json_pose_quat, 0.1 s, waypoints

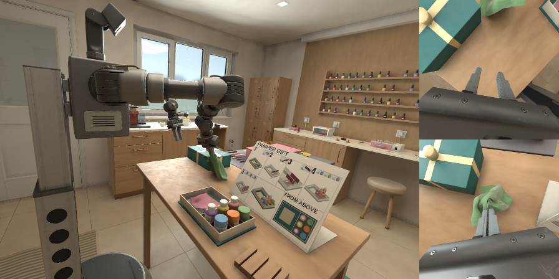R 571 -147 159, 47 20 -86, 40 -92 1, 2. L 490 94 193, 16 -30 -94, -88 -48 0, 35. Base. Camera -50 -936 466, 59 78 -22, 80 -59 8
{"right": {"position": [0.571, -0.147, 0.159], "rotation": [0.050, -0.944, -0.198, -0.259], "gripper": 0.002}, "left": {"position": [0.490, 0.094, 0.193], "rotation": [0.091, 0.848, -0.500, 0.150], "gripper": 0.035}, "base": [0.000, 0.000, 0.000]}

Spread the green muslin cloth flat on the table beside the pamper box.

{"right": {"position": [0.549, -0.146, 0.203], "rotation": [0.080, -0.917, -0.300, -0.250], "gripper": 0.000}, "left": {"position": [0.491, 0.094, 0.194]}, "base": [0.000, 0.000, -0.001]}
